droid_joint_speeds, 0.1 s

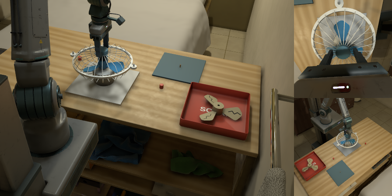R joints -24 21 -33 114 15 49 76, 499 -26 170, 1 -1 -100, -100 5 -1, 66. Torso joints 499. Base. Camera -529 -448 816, 76 17 -63, 24 -97 4

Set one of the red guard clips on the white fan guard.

[-0.11, -0.22, -0.10, -0.13, -0.18, 0.31, 0.15, 0.40, 0.001, 0.000, 0.000, 0.00]
